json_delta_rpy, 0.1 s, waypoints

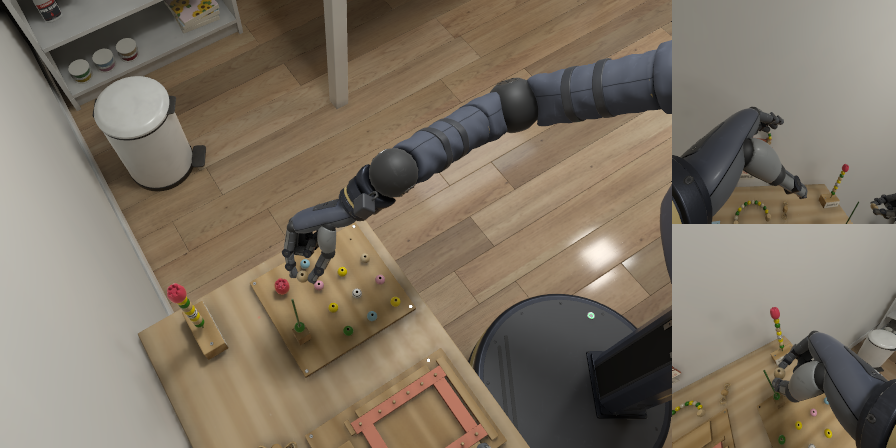R 680 -11 239, 19 65 -74, 96 -29 0, 6, tips 15 31 125, 16 62 126, 7 44 69, -10 41 61, -21 40 55. L 479 311 410, 75 -54 -38, -66 -62 -42, 96, tips 15 12 123, 21 -106 124, 4 -106 125, -13 -107 122, -28 -104 102. Base. Camera 595 351 1154, 3 -44 -90, -100 -2 -3

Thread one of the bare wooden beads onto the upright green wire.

{"right": {"position": {"x": 0.8, "y": 0.6, "z": -0.5}, "rotation": {"roll": 0.0, "pitch": -0.1, "yaw": -0.4}, "grip": 0.00, "thumb": {"thumb_x": 0.3, "thumb_y": 4.9, "thumb_z": -1.0}, "index": {"index_x": 0.5, "index_y": -4.5, "index_z": -1.2}, "middle": {"middle_x": -0.1, "middle_y": -0.1, "middle_z": 0.2}, "ring": {"ring_x": 0.0, "ring_y": -0.3, "ring_z": 0.0}, "little": {"little_x": 0.4, "little_y": 0.0, "little_z": 0.1}}, "left": {"position": {"x": -0.2, "y": -0.1, "z": 0.2}}, "base": {"forward": 0.2, "left": 0.0, "turn_left": 0.0}}
